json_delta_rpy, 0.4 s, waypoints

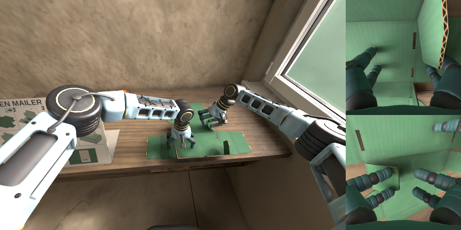R 574 -182 39, -2 42 -91, -4 91 42, 30, tips 19 -24 110, 19 23 110, -19 23 110, -19 -23 110. L 473 -45 16, 1 -1 -100, -1 100 -1, 95, tips 18 56 130, 19 -55 131, -19 -51 131, -19 54 131. Base. Head -1 45. Camera 131 -3 552, 71 -1 -70, -2 -100 0

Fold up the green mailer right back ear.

{"right": {"position": {"x": 1.6, "y": 13.3, "z": -26.6}, "rotation": {"roll": -7.2, "pitch": -1.5, "yaw": -0.1}, "grip": 0.28, "thumb": {"thumb_x": 0.0, "thumb_y": -0.7, "thumb_z": 0.2}, "index": {"index_x": 0.0, "index_y": 0.7, "index_z": 0.3}, "middle": {"middle_x": 0.0, "middle_y": 1.5, "middle_z": 0.0}, "ring": {"ring_x": 0.0, "ring_y": -1.5, "ring_z": 0.3}}, "left": {"position": {"x": -0.9, "y": 1.1, "z": -13.7}, "rotation": {"roll": 0.1, "pitch": 0.5, "yaw": 0.0}, "thumb": {"thumb_x": 0.6, "thumb_y": -0.6, "thumb_z": 0.6}, "index": {"index_x": 0.0, "index_y": -0.3, "index_z": 0.1}, "middle": {"middle_x": 0.0, "middle_y": -3.7, "middle_z": 0.1}, "ring": {"ring_x": 0.0, "ring_y": 0.5, "ring_z": 0.8}}, "base": {"forward": 0.0, "left": -0.1, "turn_left": 0.0}}
